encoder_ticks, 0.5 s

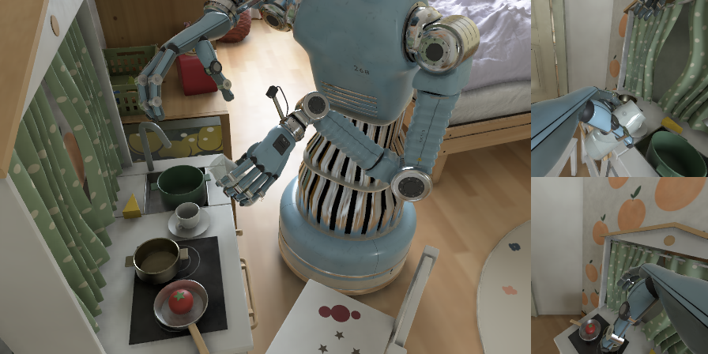R joints -4 135 51 141 59 -61 135, 567 -95 615, 22 46 -86, 95 -31 8, 108, tips 16 23 126, 25 155 127, 7 155 127, -11 156 122, -28 156 103. L joints 28 10 -64 130 133 83 -78, 454 -122 360, 28 -68 -68, -94 -34 -4, 51, tips 20 -58 130, 30 -126 130, 8 -125 128, -13 -124 125, -30 -145 105. Torso joints 96. Camera 984 345 961, -62 -44 -65, -58 82 0
2007,3579,2628,3655,2719,1358,3588,108,16,23,126,25,155,127,7,155,127,-11,156,122,-28,156,103,2371,2160,1324,3531,3557,2996,1163,51,20,-58,130,30,-126,130,8,-125,128,-13,-124,125,-30,-145,105,96

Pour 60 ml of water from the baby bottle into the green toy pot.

2006,3579,2628,3655,2719,1358,3588,108,16,23,126,25,155,127,7,155,127,-11,156,122,-28,156,103,2406,2140,1330,3529,3636,3005,1099,35,21,-71,129,30,-119,130,8,-119,127,-12,-118,125,-30,-145,105,96
